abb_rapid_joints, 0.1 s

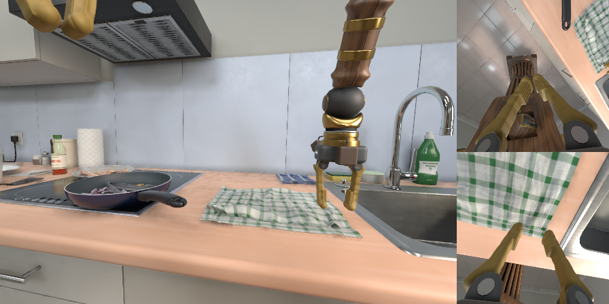R joints 156 19 -42 122 7 -27 0, 289 -492 960, 0 0 -100, -80 -61 0, 38. L joints 120 6 102 90 -66 -97 102, 363 -63 1193, 9 -11 -99, 21 -97 12, 3. Torso joints 390. Camera 157 -61 1098, 74 -66 -9, -67 -75 1
T_ROB_R: MoveAbsJ [156.3,19.3,-42.3,121.8,7.5,-27.4,0.4], vmax, fine, tool0;
T_ROB_R: g_MoveTo 37.6;
T_ROB_L: MoveAbsJ [119.6,6.4,101.7,90.2,-65.7,-97.1,102.0], vmax, fine, tool0;
T_ROB_L: g_MoveTo 3.1;
Set_torso [389.6];

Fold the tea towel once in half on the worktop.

T_ROB_R: MoveAbsJ [154.2,21.1,-41.3,122.0,7.8,-24.8,0.4], vmax, fine, tool0;
T_ROB_R: g_MoveTo 32.0;
T_ROB_L: g_MoveTo 6.5;
